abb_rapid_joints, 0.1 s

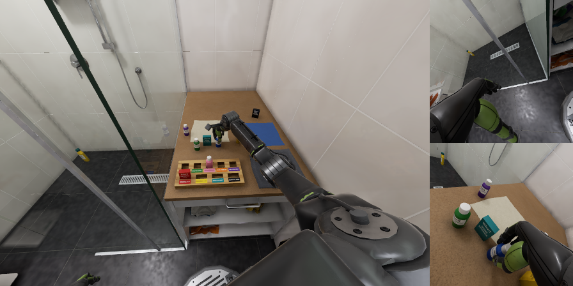R joints 48 28 -23 61 30 -65 9, 660 -343 875, 0 -1 -100, 100 -7 0, 26, tips 15 26 125, 21 65 126, 3 69 126, -13 61 122, -27 63 110. L joints -30 42 -3 120 22 -57 26, 281 321 724, -17 0 -98, -98 0 17, 96, tips 15 12 123, 21 -106 124, 4 -106 125, -13 -107 122, -28 -104 102. Torso joints 447. Base. Head -27 42. Camera 96 -38 1423, 66 -34 -67, -45 -89 0
T_ROB_R: MoveAbsJ [48.0,27.8,-23.0,60.7,30.4,-65.0,8.8], vmax, fine, tool0;
T_ROB_R: g_MoveTo 25.7;
T_ROB_R: Set_thumb [15.4,26.3,124.6];
T_ROB_R: Set_index [21.1,65.3,125.5];
T_ROB_R: Set_middle [3.5,68.7,125.6];
T_ROB_R: Set_ring [-12.7,61.3,122.0];
T_ROB_R: Set_little [-27.4,62.9,109.6];
T_ROB_L: MoveAbsJ [-30.1,41.8,-2.7,120.0,22.2,-57.4,25.5], vmax, fine, tool0;
T_ROB_L: g_MoveTo 96.0;
T_ROB_L: Set_thumb [15.0,12.0,123.1];
T_ROB_L: Set_index [21.1,-105.7,124.2];
T_ROB_L: Set_middle [4.0,-106.2,125.3];
T_ROB_L: Set_ring [-12.6,-106.9,121.5];
T_ROB_L: Set_little [-28.2,-104.4,102.2];
Set_torso [447.3];
Set_base [0.0,0.0,0.0];
Set_head [-27.0,41.9];

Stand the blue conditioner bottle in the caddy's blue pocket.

T_ROB_R: MoveAbsJ [48.3,27.9,-22.9,61.0,30.5,-65.7,8.9], vmax, fine, tool0;
T_ROB_R: g_MoveTo 11.1;
T_ROB_R: Set_thumb [15.9,34.3,123.0];
T_ROB_R: Set_index [20.8,60.6,124.6];
T_ROB_R: Set_middle [3.6,64.8,124.6];
T_ROB_R: Set_ring [-12.7,61.4,121.9];
T_ROB_R: Set_little [-27.3,62.7,109.5];
Set_base [-0.2,0.0,0.0];
Set_head [-27.1,41.8];
